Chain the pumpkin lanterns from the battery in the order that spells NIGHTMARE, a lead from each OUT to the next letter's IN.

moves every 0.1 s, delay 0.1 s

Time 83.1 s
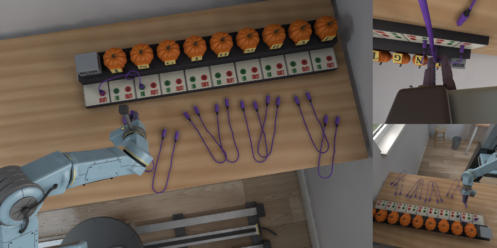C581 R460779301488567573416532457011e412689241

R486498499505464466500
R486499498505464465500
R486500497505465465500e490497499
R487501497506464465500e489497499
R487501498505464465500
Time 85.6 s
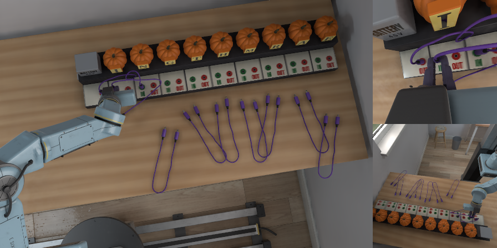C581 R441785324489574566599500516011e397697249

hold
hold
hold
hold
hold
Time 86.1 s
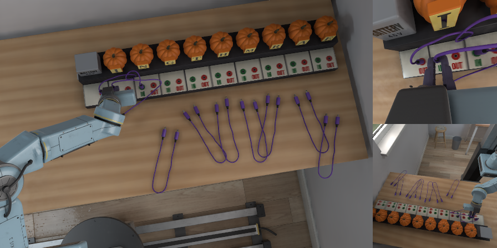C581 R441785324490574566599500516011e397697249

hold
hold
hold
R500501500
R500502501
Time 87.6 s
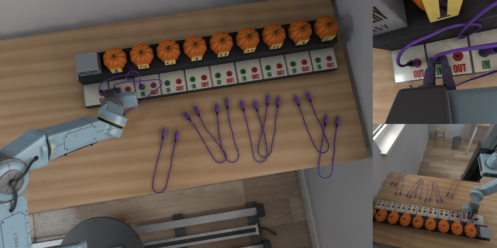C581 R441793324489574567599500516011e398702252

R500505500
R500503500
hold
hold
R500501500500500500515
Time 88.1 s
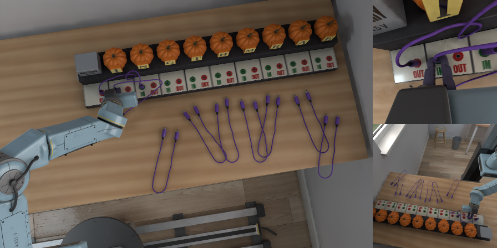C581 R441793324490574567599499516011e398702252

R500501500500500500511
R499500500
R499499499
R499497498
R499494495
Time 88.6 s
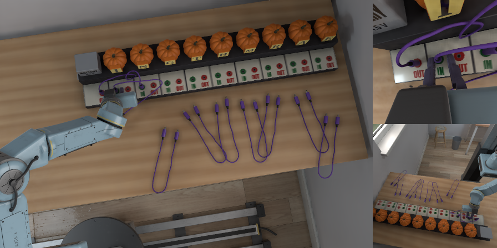C581 R441793324490574567599500516022e397702252

R500488491
R502481486499501501500
R503478483494504503500
R503478482488509506500e492482488
R503482483484513509500e486491494
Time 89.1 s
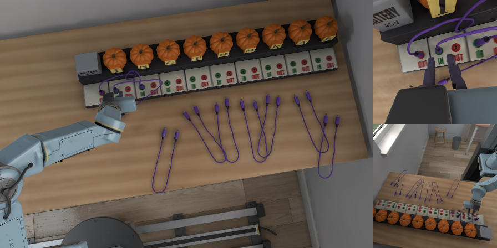C581 R442785318490576564599502513022e397694247

R504486484481515510500e487498499
R504488484479516511504e491502501
R505490484476518512500e497509506
R506493485472521515500e504517511
R506496485470524516504
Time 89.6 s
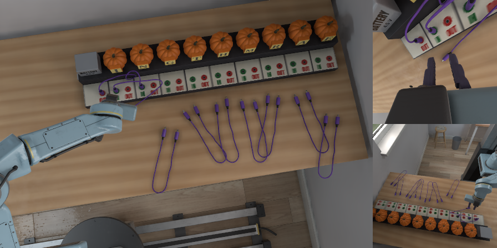C581 R444777309488592537596520481026e392693246

R507499484467525517500e531520513
R508501485466526518504e550517508
R510507485465528519500e564520504
R509512485464528519504e570529502
R508515489470523516500e557534503
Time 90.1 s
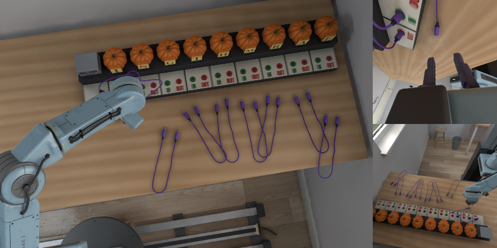C581 R447777301464593491566519427034e411703251

R506517493478517512500
R502514497488510508500
R501510499495504504500
R501505499
hold
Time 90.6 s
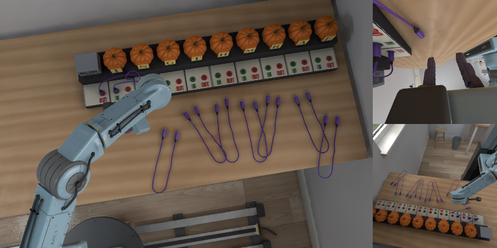C581 R450784297443578474542500409038e429717253

hold
R495504505500498500494
R490509510500496500486
R485515514500494500500
R484520515500494499491
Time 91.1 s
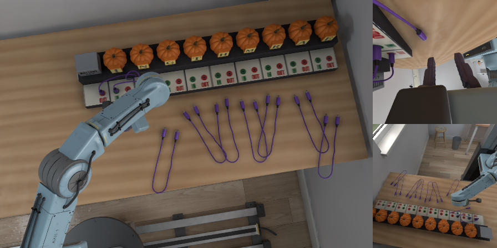C581 R448786299443578472544500410030e428719254

R487524513500495499500
R492526508500497500500
R497521503
R499514501
R499508500
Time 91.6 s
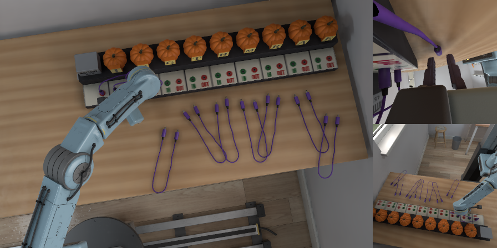C581 R442798304446578468551500414021e427730258

R500505500
R500504500
R500504500
hold
hold
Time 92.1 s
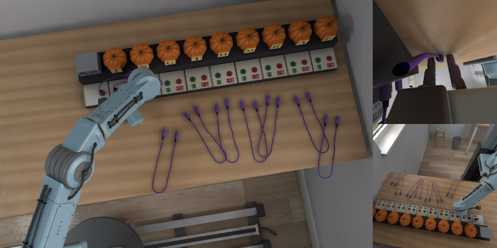C581 R442801305446578468551500414021e427732258

R500500500500500500478
hold
hold
hold
hold
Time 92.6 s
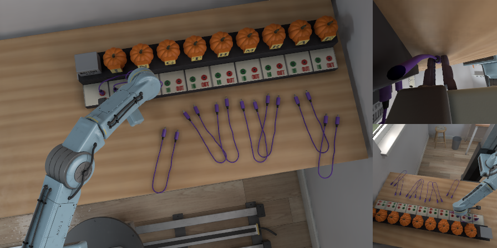C581 R442801305446578468551500414011e427732258

hold
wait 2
R500497500
R500493500
R500484500
R500477500501499499500
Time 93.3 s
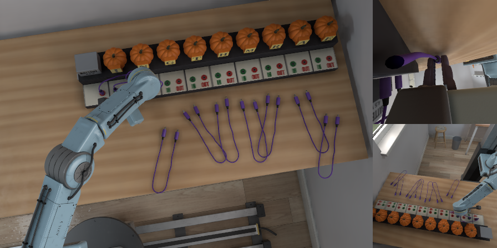C581 R442800305446578468551500414011e427731258

R501472501506496497500
R504470502513492494500
R512471508522486490500
R520473516530481486500e481458488
R525481521533479484500e481464488
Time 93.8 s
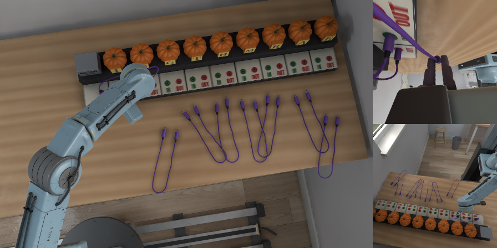C581 R445786306456587478561511422011e422715254

R527488523534480484500e489470487
R529494524533480484500
R531497525534480484500
R530499525534481484500
R527501522531482486500
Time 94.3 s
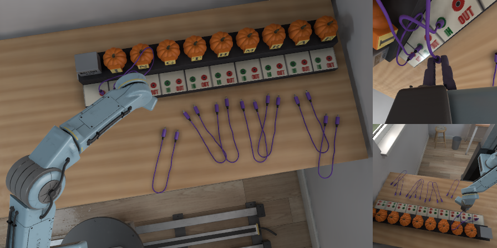C581 R459779319483595525590525465011e419700247

R523501519528484487500
R520501518526485488500
R516502514524486489500
R512505509521488491500
R507507505518490493500
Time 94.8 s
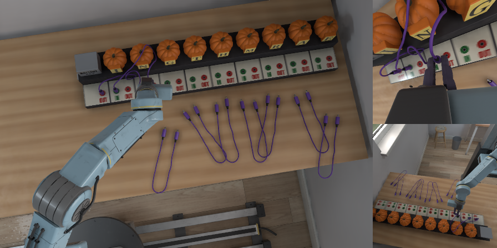C581 R471780329490575565599510504011e437698238

R504508503512493495500
R502510501506497498500
R500509500
R500507500e502504502
R500503500e499501502
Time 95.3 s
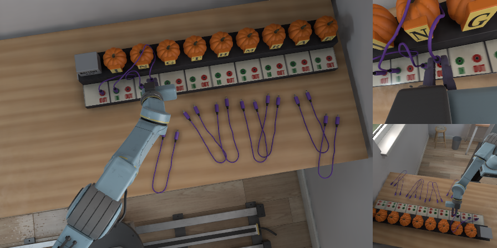C581 R473784330488563577599500516011e451702232

Re499500501
hold
hold
R500501500
R501502499
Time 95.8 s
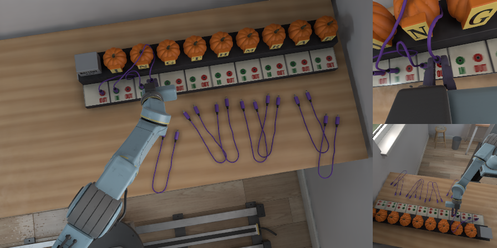C581 R473785330488563577599500516011e451703233

R501505498
R501508497
R501510498
R501511499
R500512500
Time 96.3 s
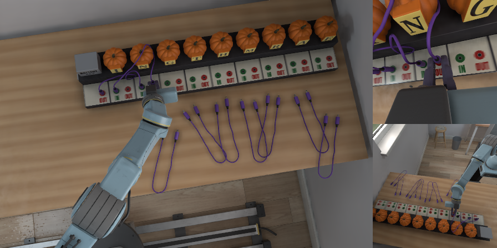C581 R473789329488563577599500516011e453704233

R500512500
R501511500
R501511500
R501511500
hold
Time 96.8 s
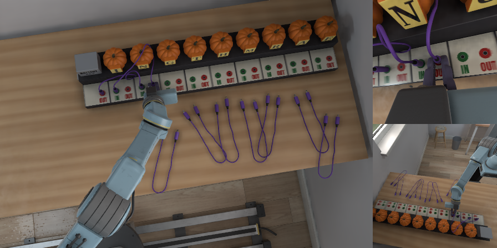C581 R473793329488563577599500516011e455708233

R501505500
R501502500499500500500
hold
hold
R500501500500500500515
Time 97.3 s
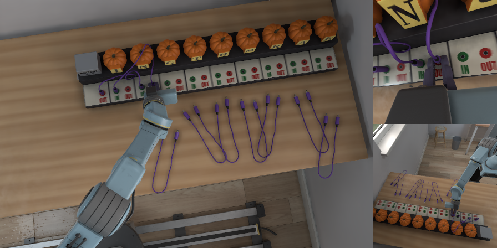C581 R473793329487563577599500516011e455708233

R500500500500500500510
R499500500
R498499500
R498498498
R500495495
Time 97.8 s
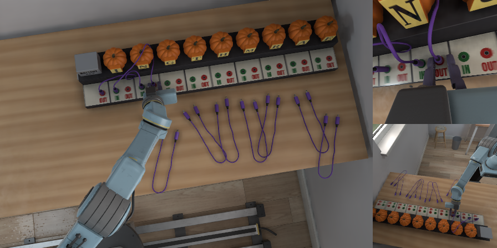C581 R472793329487563577599500516021e455708233

R502489489
R502484484
R503481481500501502500
R503481480499504505500
R503481479497508510500
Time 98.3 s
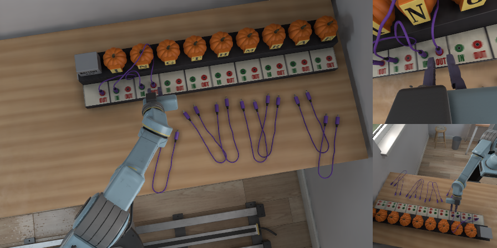C581 R474786321487563577599502515021e456701227

R504483479494513515500
R504489481492519521500
R504493483491525526500
R505497484491530528500
R506498484490533528500
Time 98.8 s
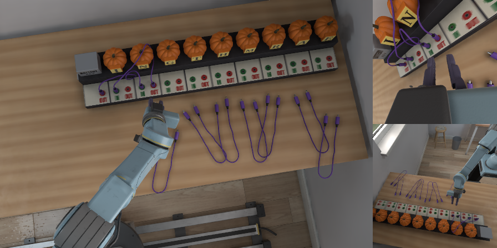C581 R476779311490567573590537478021e450690223

R507498483491534528500
R508497482493536528500
R510499481495539528500
R511498480496541528500
R512498479498542529500
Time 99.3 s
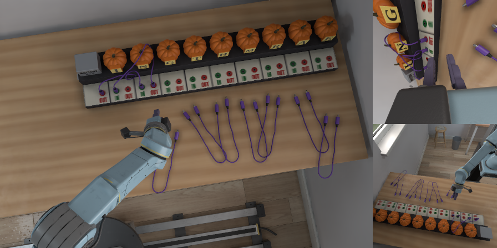C581 R480778301501574568526565429021e441684223

R513498478501543529500
R513499478503543530500
R514499477505542530500
R514499476508542530500
R514500476510540531500
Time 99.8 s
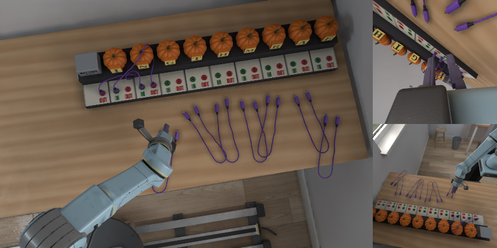C581 R487777289513574566436557449021e438679220

R513503477511537531500
R513509477511533530500
R510515481510527526500
R508521486509521522500
R505524490507514516500
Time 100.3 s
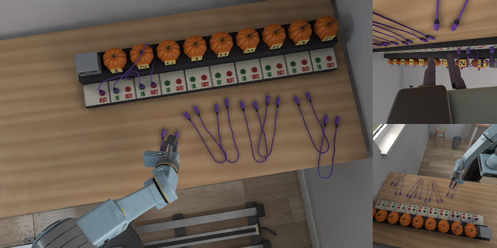C581 R494781277517568571401514509021e444680216

R504524494504509510500
R502520497502505505500
R500514499
R500507500
hold
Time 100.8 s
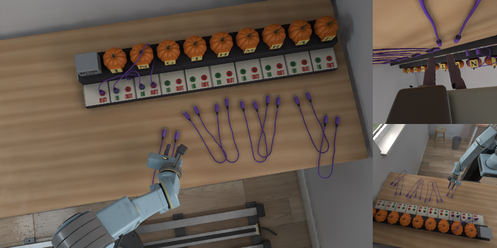C581 R495791275517567573402500522021e450687219

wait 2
R499500500 B500499500
R498500499 B500498500
R496500499 B500496500
R494500499e500498497 B500495500
R493500500e499498498 B500493500
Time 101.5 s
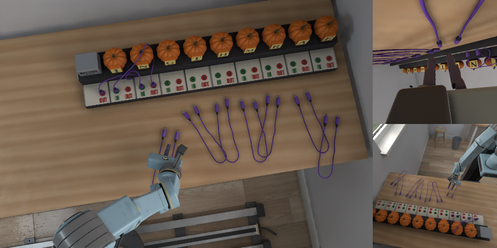C581 R495792275517567573402501522021e451687219

R492500499 B500492500
R490500499 B500490500
R488500498 B500488500
R487500498 B500487500
R487500497 B500487500
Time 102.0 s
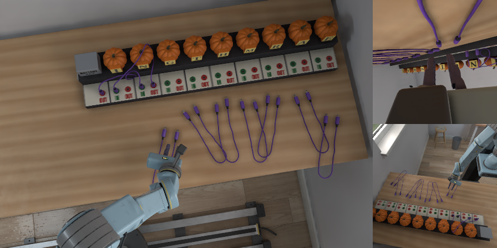C581 R495792275517567573402501522021e454685220

R486500497 B500486500
R484500498 B500484500
R484501498 B499484500
R484500497 B499484500
R483500497 B500484500
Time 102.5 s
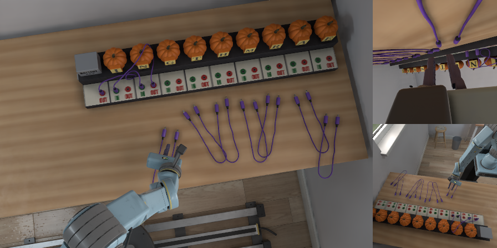C581 R495792275517567573402501522021e457683223

R484500499 B500484500
R484500497 B500484500
R485500496 B500484500
R485501498 B500485500
R486500498 B500486500
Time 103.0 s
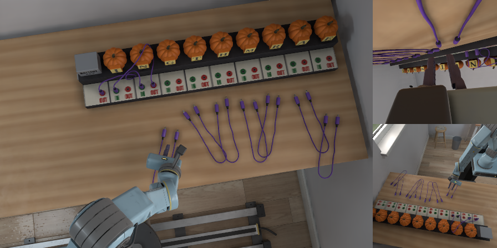C581 R495792275517567573402501522021e461681226

R487500498 B500487500
R489500498 B500488500
R490500499 B500490500
R490500499 B500491500
R492500499 B500492500
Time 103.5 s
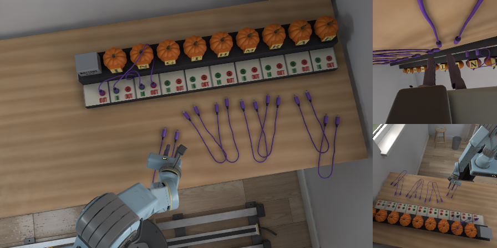C581 R495792275517567573402501522021e464680228

R495500499 B500494500
R496500499 B500496500
hold
hold
hold
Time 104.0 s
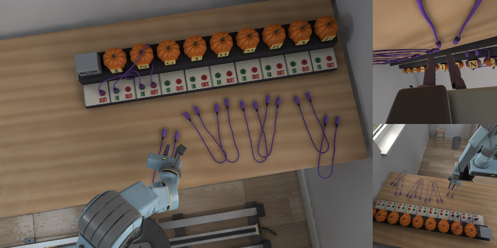C581 R495792275517567573402501522021e465680229

R500501502
R501503505
R501506509499499500500
R502509513499499501500
R503511514
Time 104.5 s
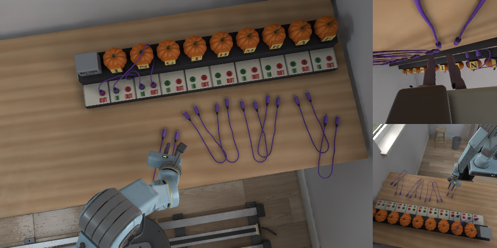C581 R495793277516567573402501521021e465681231

R503513514
R503513514
R503512513
R502508509
R501504505
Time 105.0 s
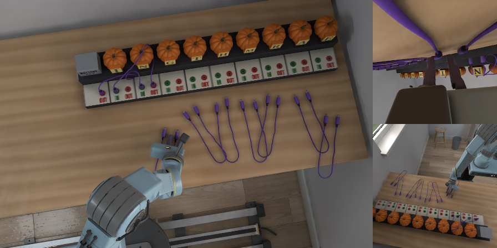C581 R496800285515567572402500521021e466688237

R500503502
R500504501
hold
hold
hold
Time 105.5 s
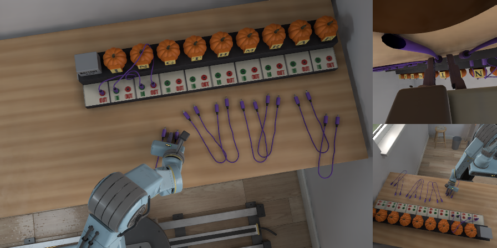C581 R497801286515567573402500521021e466689238

R500501500500500500478
hold
hold
hold
hold
hold
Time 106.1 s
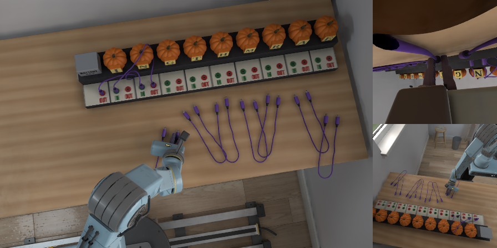C581 R496801286515567573402500520011e466689238

hold
hold
R501498500
R501494500
R500484500
R500476500500499500500
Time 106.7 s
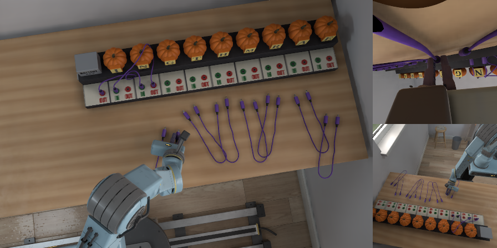C581 R497799286515567573402500521011e466688238

R500472500500498498500
R500471501500496496500
R498471504500491491500
R497471507500487486500e489483485
R496479512499481481500
